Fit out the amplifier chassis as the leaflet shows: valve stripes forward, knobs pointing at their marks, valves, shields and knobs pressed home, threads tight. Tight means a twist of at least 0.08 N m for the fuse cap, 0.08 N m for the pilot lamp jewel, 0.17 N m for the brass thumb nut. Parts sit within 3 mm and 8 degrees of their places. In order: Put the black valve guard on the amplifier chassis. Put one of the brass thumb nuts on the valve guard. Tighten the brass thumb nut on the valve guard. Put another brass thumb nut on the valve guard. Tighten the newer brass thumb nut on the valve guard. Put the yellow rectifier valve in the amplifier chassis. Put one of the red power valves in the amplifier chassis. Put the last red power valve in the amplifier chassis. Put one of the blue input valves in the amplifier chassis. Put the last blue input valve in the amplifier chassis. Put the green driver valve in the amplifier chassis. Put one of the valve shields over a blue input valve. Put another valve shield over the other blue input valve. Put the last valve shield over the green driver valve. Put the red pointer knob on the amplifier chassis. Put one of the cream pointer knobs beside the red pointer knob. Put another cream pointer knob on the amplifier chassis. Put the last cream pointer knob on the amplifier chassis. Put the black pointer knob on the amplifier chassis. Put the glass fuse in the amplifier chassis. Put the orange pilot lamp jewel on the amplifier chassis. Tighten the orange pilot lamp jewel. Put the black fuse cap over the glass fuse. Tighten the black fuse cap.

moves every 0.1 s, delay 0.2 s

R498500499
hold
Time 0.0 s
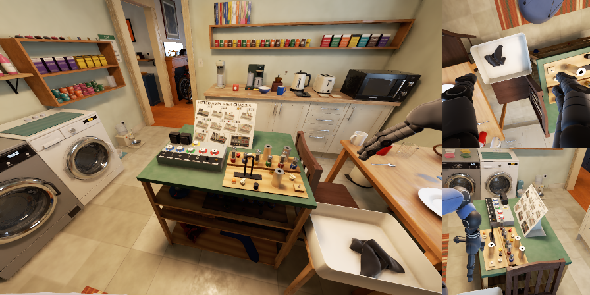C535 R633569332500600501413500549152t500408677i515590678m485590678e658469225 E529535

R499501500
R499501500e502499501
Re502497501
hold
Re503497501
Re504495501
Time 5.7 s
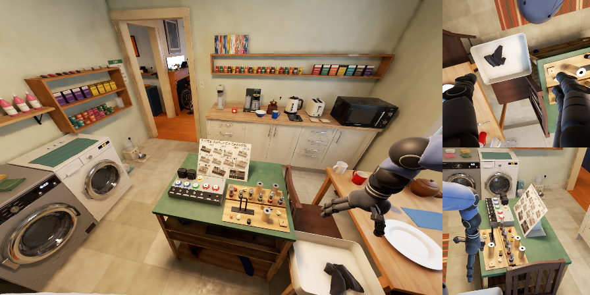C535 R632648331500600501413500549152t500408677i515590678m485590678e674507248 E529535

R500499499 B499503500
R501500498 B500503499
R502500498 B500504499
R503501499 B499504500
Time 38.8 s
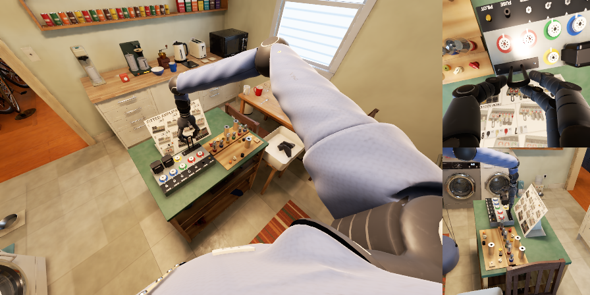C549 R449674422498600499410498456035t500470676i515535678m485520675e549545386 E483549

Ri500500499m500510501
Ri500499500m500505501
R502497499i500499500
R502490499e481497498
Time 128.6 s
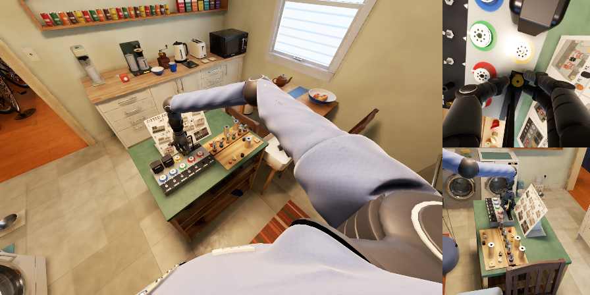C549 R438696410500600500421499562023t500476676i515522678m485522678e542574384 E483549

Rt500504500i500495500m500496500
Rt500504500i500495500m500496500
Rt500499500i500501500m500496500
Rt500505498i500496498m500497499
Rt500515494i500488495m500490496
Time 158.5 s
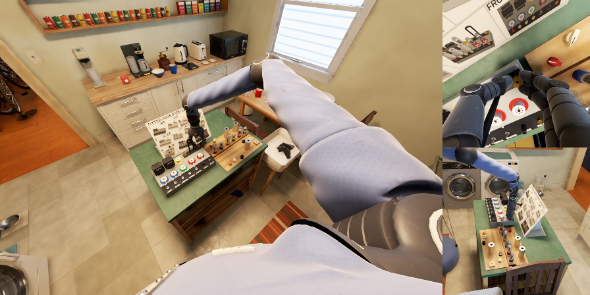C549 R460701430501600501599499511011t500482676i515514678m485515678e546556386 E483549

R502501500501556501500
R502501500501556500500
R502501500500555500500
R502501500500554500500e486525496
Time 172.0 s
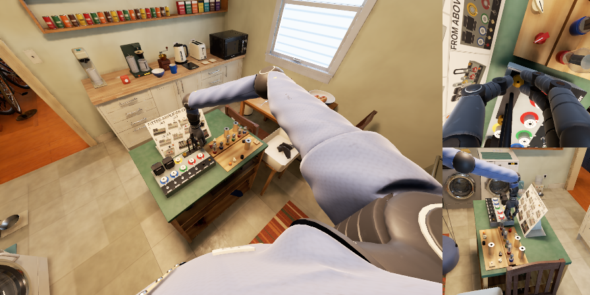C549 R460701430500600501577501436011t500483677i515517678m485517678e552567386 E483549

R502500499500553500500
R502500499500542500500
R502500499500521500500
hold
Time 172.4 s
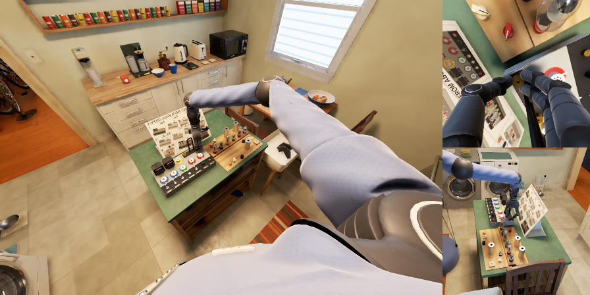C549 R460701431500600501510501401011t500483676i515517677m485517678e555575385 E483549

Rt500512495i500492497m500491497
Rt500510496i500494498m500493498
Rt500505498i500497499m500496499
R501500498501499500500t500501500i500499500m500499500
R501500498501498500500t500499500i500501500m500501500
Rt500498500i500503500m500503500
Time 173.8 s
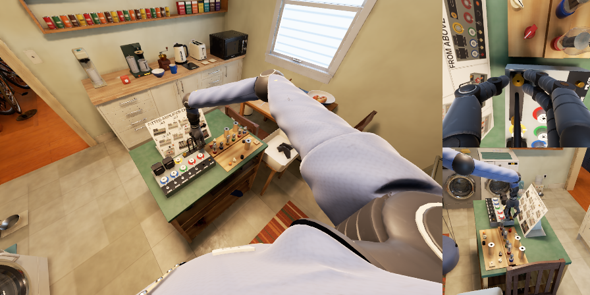C549 R460701430501600501570500429027t500474676i515524678m485524678e552569386 E483549

R502500498500454500500i500501500
R502502499500469500500
R502503499500483500500
hold
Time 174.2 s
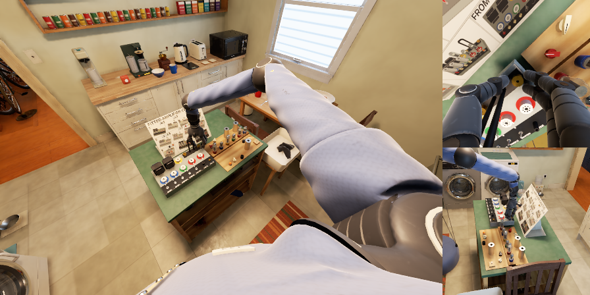C549 R460700430501600501600500496027t500474677i515524678m485524678e549559386 E483549

hold
hold
Rt500505500i500494500m500495500
hold
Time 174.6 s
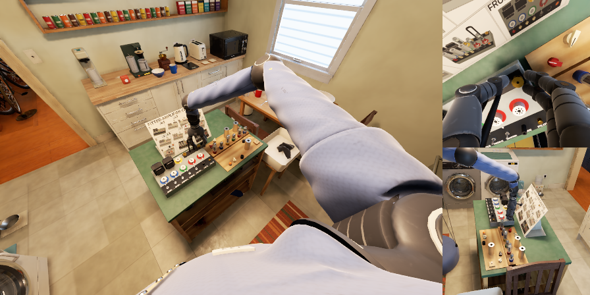C549 R460701430500600501599499511027t500474677i515525678m485524678e548557386 E483549

Rt500505500i500494500m500495500
Rt500505500i500494500m500495500
Rt500505500i500494500m500500499
Rt500501500i500499500m500499500
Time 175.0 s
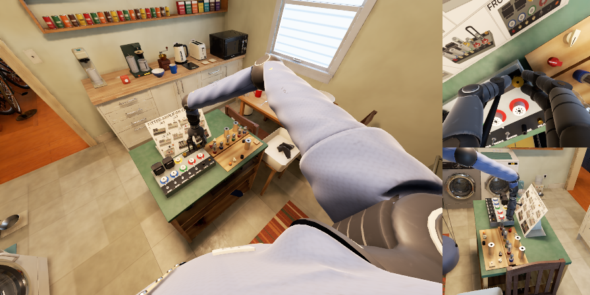C549 R460701430500600501599499511018t500479677i515519678m485520678e548558386 E483549

Rt500505498i500496498m500495499
Rt500510495i500492496m500491497
R502501499500511500500m500491497
R502500499500533500500t500510496i500491497m500491497
R502500500500549501500t500510496
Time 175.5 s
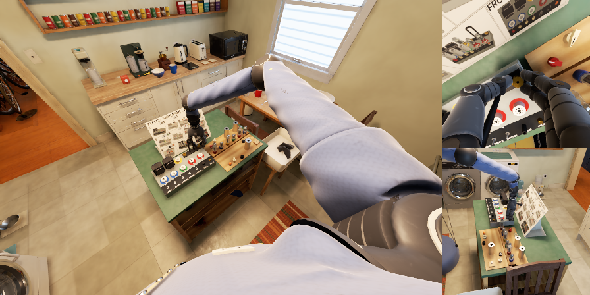C549 R460701430500600501599499511013t500482676i515517678m485518678e548558386 E483549

R502500500500554501500
R502500500500555500500t500512495i500489496m500491497
R502500500500555500500t500514494m500489496
R502500499500554500500t500514495
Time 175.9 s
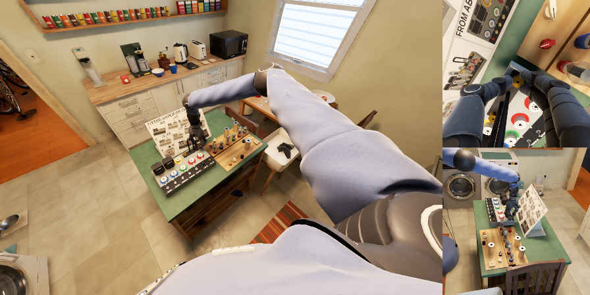C549 R460701430500600501588501452012t500482676i515516678m485517678e552565386 E483549

R502500499500553500500i500489496e485521496
R502500499501549500500
R501500499501532500500
hold
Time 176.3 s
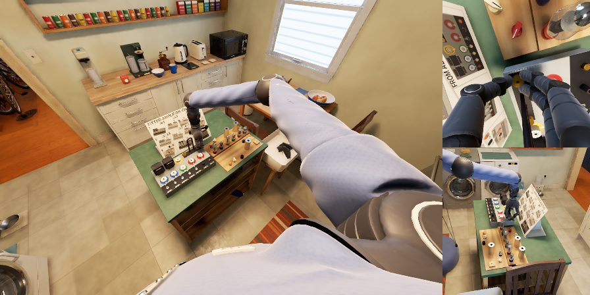C549 R460701430500600501528500404011t500483676i515516678m485516678e555574385 E483549

R501500499500502500500
hold
hold
R500500499500499500500t500510496i500491497m500493498
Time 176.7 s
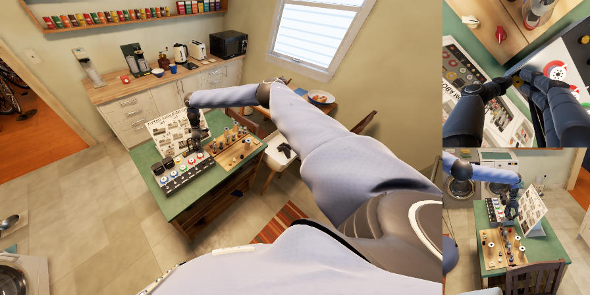C549 R460701431501600501500501400011t500483676i515516678m485516678e556577385 E483549

R500500499500498500500t500503499i500497499m500497499
Rt500499500i500501500m500501500
R501500499500495501500t500498500i500502500m500502500
R500499499500478500500t500497500i500503500m500503500
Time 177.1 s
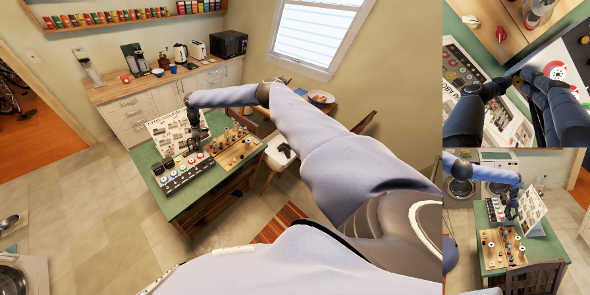C549 R460701431501600501501501400012t500482677i515516678m485517678e555577385 E483549

R500498498500460500500t500496500i500504500m500504500
R500498498500450500500t500494500i500506500m500507500
R501499499500448500500t500496500i500505499m500504500
R501499499500446500500i500503499
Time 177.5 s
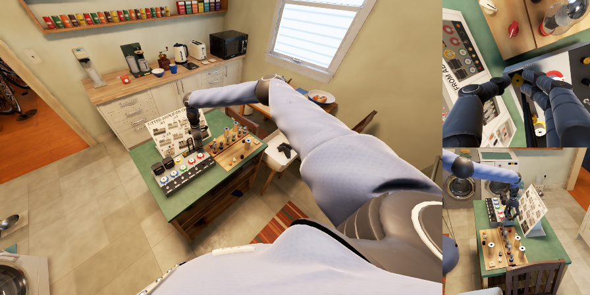C549 R460700430501600501539501408021t500478677i515521679m485521678e554574385 E483549

R501500498500446500500i500501500e472485500
R501500497500446500500
R502500498500449500500
R502501498500461500500i500499500
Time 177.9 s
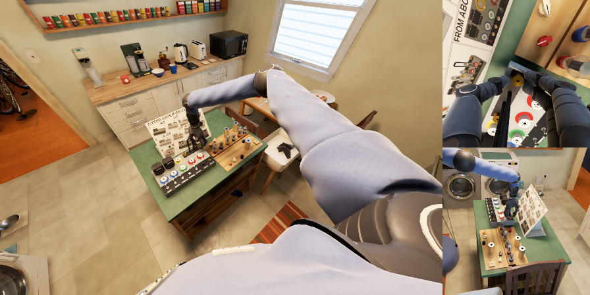C549 R460700430501600501592500462027t500475677i515525678m485524678e551565386 E483549

R502503498499476500500
R502503499499489500500
hold
hold
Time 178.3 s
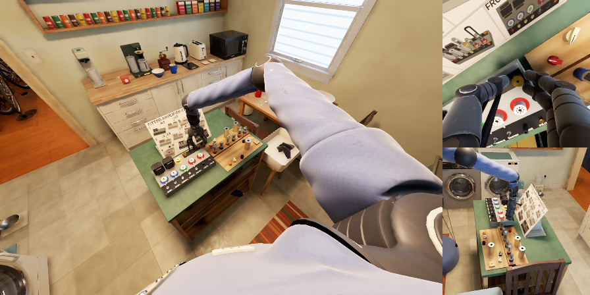C549 R460701430501600501599499511027t500474677i515524678m485524678e548559386 E483549

hold
Rt500505500i500495500m500495500
hold
Rt500505500i500495500m500495500
Rt500505500i500495500m500495500
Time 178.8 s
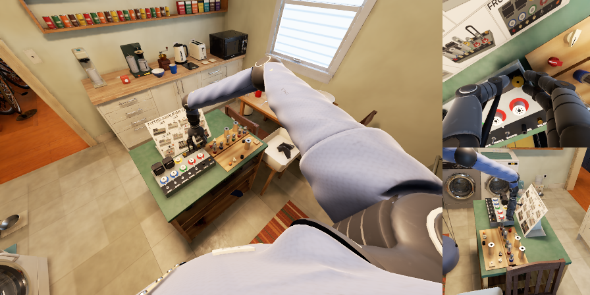C549 R460701430500600501599500511025t500476677i515523678m485523678e548559386 E483549

Rt500505500i500495500m500499500
Rt500501500i500498500
Rt500505497i500496498m500495498
Rt500510496i500492497m500491497
R502501499501512500500t500511496i500492497
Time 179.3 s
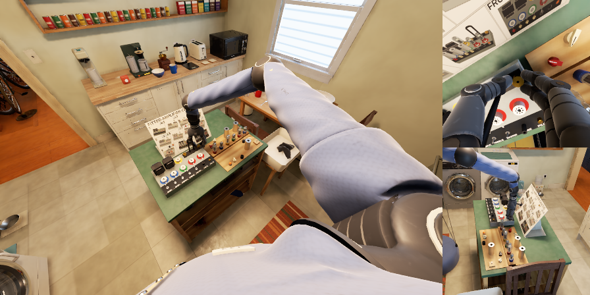C549 R460701430500600501599500511015t500481677i515518679m485519678e548559386 E483549

R502500499501533500500i500492497
R502500500500549500500t500510496i500492497m500492497
R502501500500554501500t500512495i500491496m500491497e490528497
R502500500500555500500t500514494i500489495m500490496
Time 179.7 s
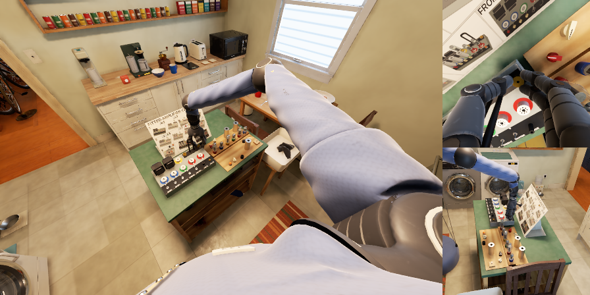C549 R460701430501600501599500490012t500483676i515517678m485517678e550561386 E483549

R503500500500555500500i500489496
R502500499500555500500
R502500499501554500500
R502500499501549500500
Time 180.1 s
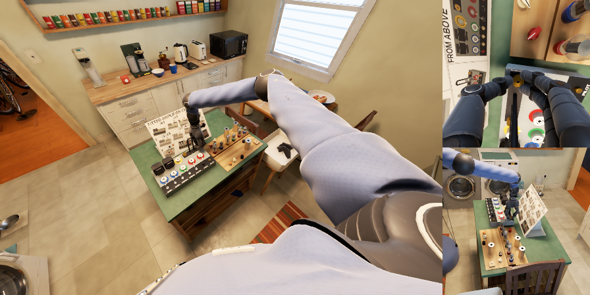C549 R460701430500600501562500422011t500483676i515516678m485516677e553570385 E483549

R502500499500531500500
R501500498500512500500
hold
Rt500512495i500491497m500492498
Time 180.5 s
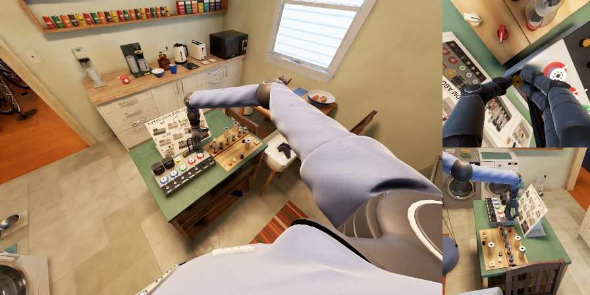C549 R460701430501600501502501400011t500483676i515516678m485516677e556578384 E483549

Rt500510496i500492497m500494498
Rt500503499i500497499m500498499
R501500499500498500500t500499500i500501500m500501500
R501500499t500498500i500502500m500502500
R501500499500495500500t500497500i500503500m500503500
R501499499500479500500t500497500i500504500m500504500e477494500
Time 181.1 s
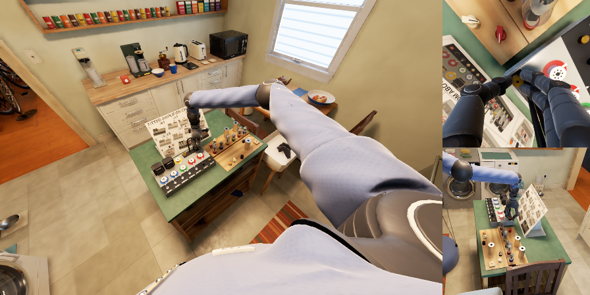C549 R460701430501600501501501400013t500481677i515517678m485517677e556578384 E483549

R501497499500461500500t500495500i500506500m500506500
R501497499500450500500
R501500498500447500500
R501500498499446500500i500501500
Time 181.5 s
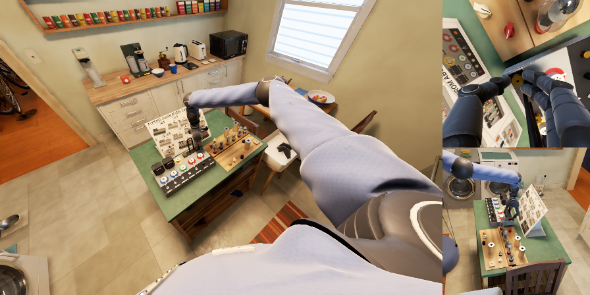C549 R460700430501600501530501405022t500477677i515522678m485521677e555574385 E483549

R501500498499446500500e470483500
R501500498500447500500
R501500498500449500500
R502502498500462500500
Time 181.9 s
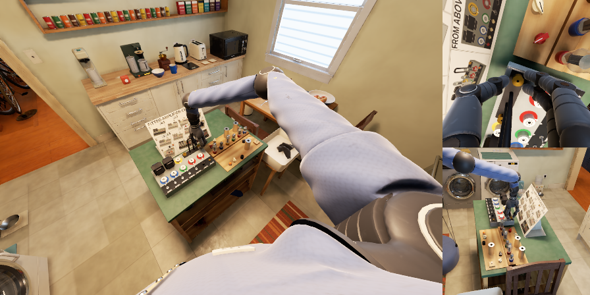C549 R460700430501600501588500453027t500475677i515524678m485524678e551565386 E483549

R502502499500476500500
R503503498500489500500
hold
R502501499
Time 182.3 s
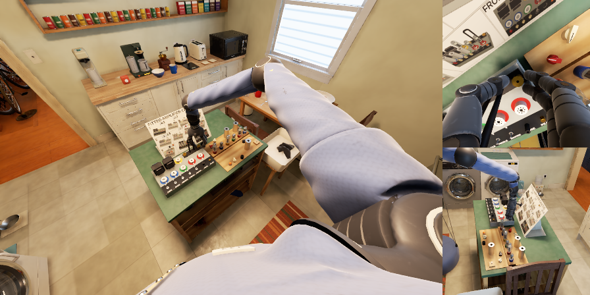C549 R460701430501600501600499508027t500475677i515524678m485524678e548559386 E483549

hold
Rt500505500i500496500m500497501
Ri500495500m500496501
Rt500505500i500495500m500496500
Rt500505500i500495500m500494500
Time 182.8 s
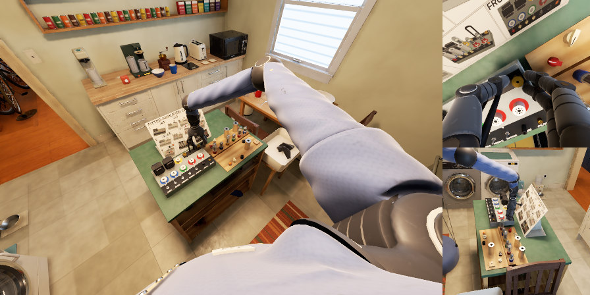C549 R460701430501600501599499511026t500476677i515524678m485524678e548559386 E483549

Rt500505500i500495500m500494500
Rt500500499i500495500m500498500
Rt500504498i500498499m500498499
Rt500510496i500494497m500494497
